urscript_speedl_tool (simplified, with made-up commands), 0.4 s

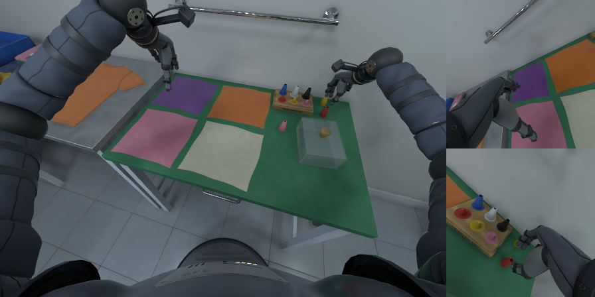R 437 423 563, 0 100 0, 14 0 99, 35, tips 15 22 124, 24 72 125, 7 72 125, -10 40 66, -21 39 59. L -156 275 474, 0 100 0, 2 0 -100, 96, tips 15 12 123, 21 -106 124, 4 -106 125, -13 -107 122, -28 -104 102. Base. Head -1 54. Camera 1270, 0 81 59, 100 0 0

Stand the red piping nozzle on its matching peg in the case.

right: speedl(in_tool([-0.012, -0.011, 0.102, 0.00, 0.00, 0.00]), a=5)
right: rq_move(161)
right: set_thumb([0.000, 0.000, 0.000])
right: set_index([0.000, 0.000, 0.000])
right: set_middle([0.000, 0.000, 0.000])
right: set_ring([0.000, 0.000, 0.000])
right: set_little([0.000, 0.000, 0.000])
left: speedl(in_tool([0.000, 0.000, 0.000, 0.00, 0.00, 0.00]), a=5)
left: rq_move(0)
left: set_thumb([0.000, 0.000, 0.000])
left: set_index([0.000, 0.000, 0.000])
left: set_middle([0.000, 0.000, 0.000])
left: set_ring([0.000, 0.000, 0.000])
left: set_little([0.000, 0.000, 0.000])
set_base([0.000, 0.000, 0.000])
set_head([0.00, 0.00])
